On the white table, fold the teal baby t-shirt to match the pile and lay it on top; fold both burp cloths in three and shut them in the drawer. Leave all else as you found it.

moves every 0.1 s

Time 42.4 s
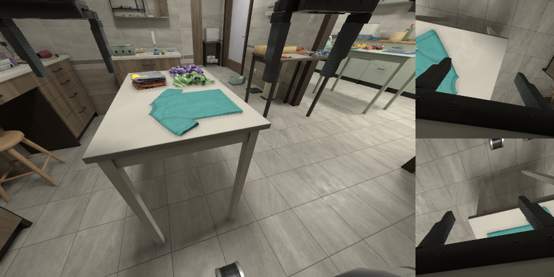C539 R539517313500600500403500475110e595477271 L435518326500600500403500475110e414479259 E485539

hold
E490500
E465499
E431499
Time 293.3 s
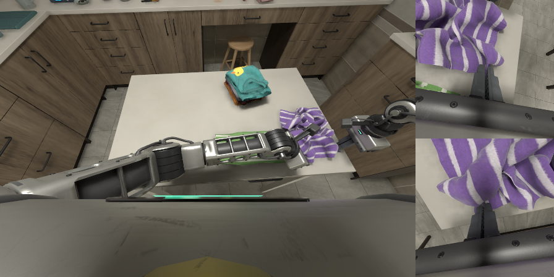C562 R624622305500600500495500600002e629528245 L586620296574567508515495401003e474580278 E500562

R500501501
hold
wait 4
R501494500 L500495501498502499500
R501486500500500501500 L500490502496504499500
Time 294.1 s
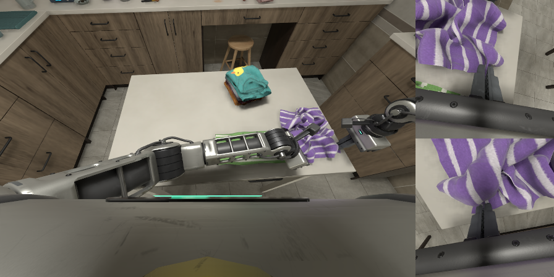C562 R624622305500600500495500600002e629527245 L586620295574567507515494401003e474579278 E500562

R500481500 L500486502495504498500
R500480500500500502500 L499485503495504498500
R501480501 L499484504494505498500
R501480501500500502500 L499483505495505498500
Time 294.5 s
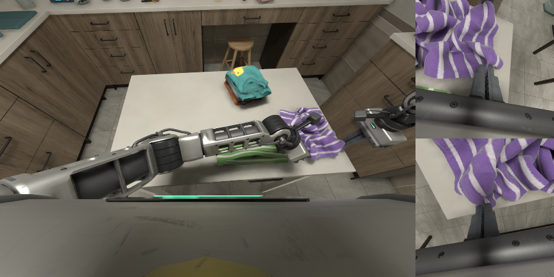C562 R625614305498600500495500600002e629527240 L586613297576565497508486401003e473576282 E500562

R501479502501500501500 L499482507499502499500
R501479503502500501500 L498480509503500500500
R502478506503500501500 L498479512504500500500
R502477508504500501500 L498478515504500500500
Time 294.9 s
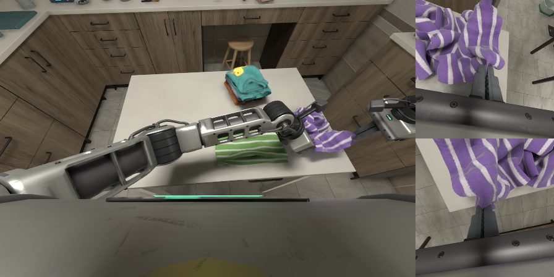C562 R625603307496600503495496600002e629527236 L585604301577564495505487401003e473573286 E500562

R501476509504500501500 L497477516505500500500
R501476509503500501500 L497475516505500500500
R501475509503500501500 L498474516504500500500
R502475509504500501500 L499473514504500500500
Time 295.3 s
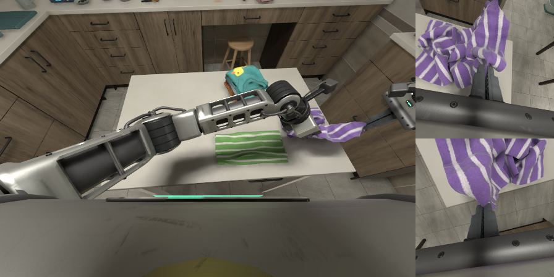C562 R626592311494599509495491599002e629527235 L584593308577564500505494400003e472568291 E500562

R502474508504500501500 L499472510505500500500
R502473507504500502500 L499472508505500501500
R502471506505499502500 L498472506506500501500
R503470505505499502500 L499470504508500501500
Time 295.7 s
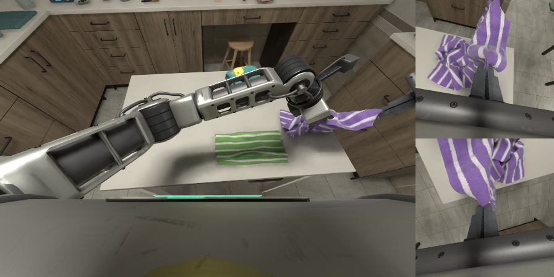C562 R627580314492598516495484599002e629527233 L583580312576565505505502400003e472562295 E500562

R503469505506500501500 L499469504509500501500
R504468505507500501500 L500467503508500501500
R504467504506499502500 L500466502508500501500e501473512
R504466504506499502500 L500466502508500501500e501471512
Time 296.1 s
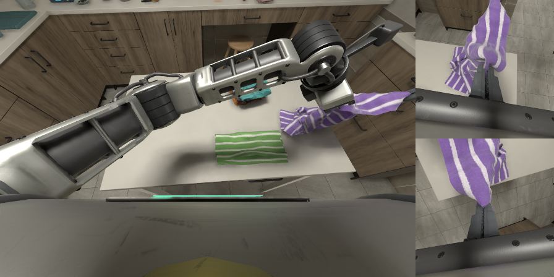C562 R628567316490597524495476597002e629527232 L583568313575565512505513401003e473553300 E500562

R503465504506500502500 L499466503508500501500e502472510
R503465504506500502500 L499465502508500501500e501468510
R503465504506500502500 L500464502509500501500e502467508
R502466504507499502500 L500465503509500501500e502467506
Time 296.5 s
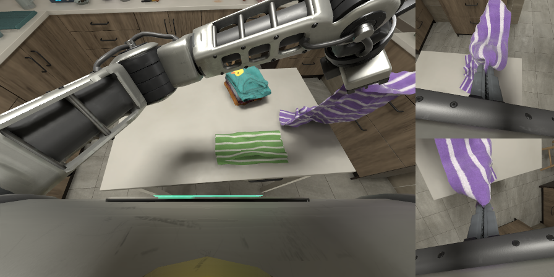C562 R630550318486593534495466594002e629526233 L583550315574564522505527404003e474539304 E500562

R502466503507499502500 L499466503508500501500e500465505
R501467503506500501500 L499466503508500501500
R500468503506500501500 L499467503507500501500
R500468504507499502500 L498469503505500501500e499470500
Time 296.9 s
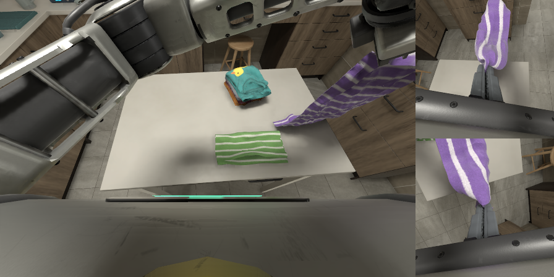C562 R630535319484589543496456590002e629525236 L582535316573562529504539408003e475526305 E500562

R500469504508499502500 L498469504504500500500e496470500
R500469503508500501500 L497468505505500500500e500475498
R500469503507500501500 L497469504505500500500e498473497
R500470503507499501500 L497470504505500500500e498471496
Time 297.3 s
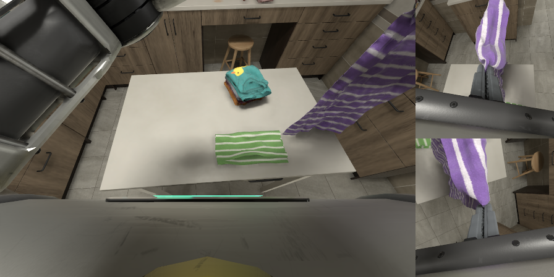C562 R630521321482583552496446584002e629523239 L581521317573560534504545411003e473513305 E500562

R499470503508499501500 L496470505504500500500
R500472502507500501500 L496472504504500500500
R500483501504500501500 L497483503
hold
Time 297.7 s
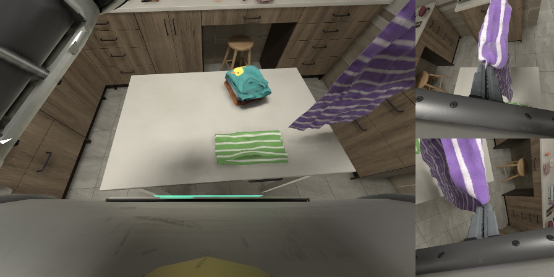C562 R630510321480578560496439579002e629520241 L580510319573558537504550413003e473505303 E500562

L501500501
hold
hold
hold
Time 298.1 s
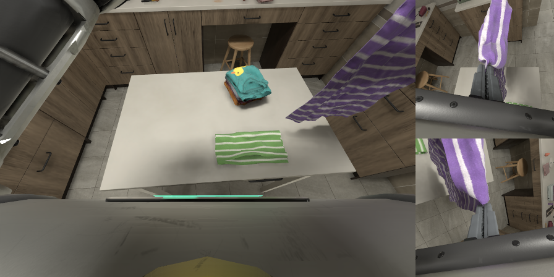C562 R630510321480578560496438579002e629520241 L580510319573558537504550413003e473505303 E500562

hold
hold
hold
hold
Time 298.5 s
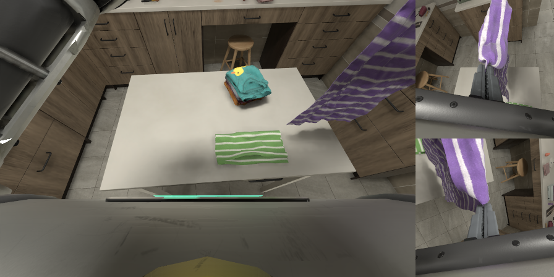C562 R630510321480578560496439579002e629520241 L580510319573558537504550413003e473505303 E500562

hold
hold
hold
hold
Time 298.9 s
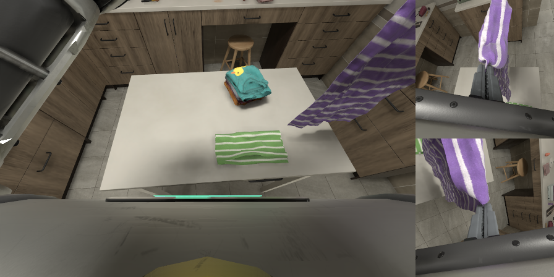C562 R630510321480578560496439579002e629520241 L580510319573558537504550413003e473505303 E500562

R489499500 L488499500500499502500
R478498501 L476498500500498504500
R474497501 L471497501500497505500
R474497500499500500500 L472498501499497505500
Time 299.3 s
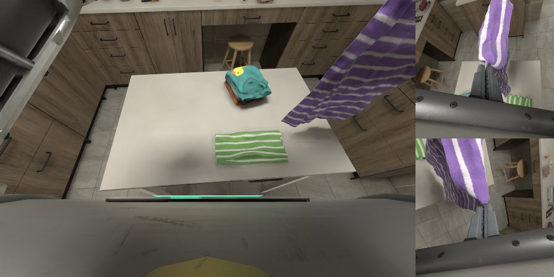C562 R623509322480578560496439579002e629520241 L572509319569561539504550413003e468503305 E500562

R475498500 L472498500499498505500
R474499501 L472498500499498505500
R473498501 L471498501499497504500
R473498501 L471499501500497504500
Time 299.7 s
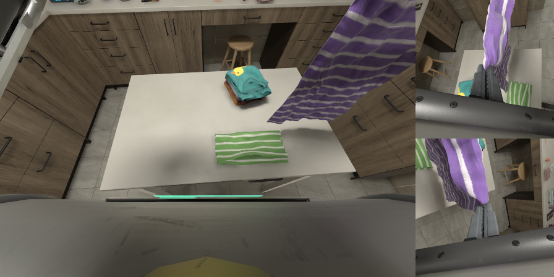C562 R611508322480578559496439579002e629520242 L559508320563566540504549413003e459501306 E500562

R473499501499500500500 L471499501500498505500
R472499501 L471498502499498505500
R472498502 L470498501499497505500
R472498502499499501500e498492506 L470499501499497505500
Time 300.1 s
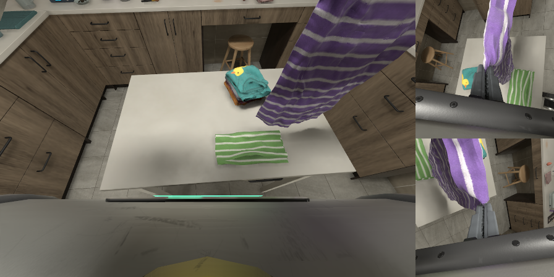C562 R599508323481579558496440580002e628517246 L546508320557571542504548413003e450500307 E500562

R472499501e498491507 L470499502499498505500
R471499501500500500500e497491510 L470499502499498505500
R470499502e497491510 L469499502499497504500
R471499502499500500500 L469500501500497504500
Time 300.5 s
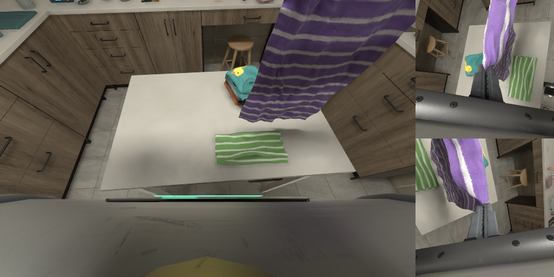C562 R586508323480580557496441581002e627514249 L532507321550575543504547412003e441499307 E500562

R470499502 L468500501500497505500
R470500502 L468500502499498505500
R470500502 L468500503499498505500
R469500502499500500500 L468500502499497505500
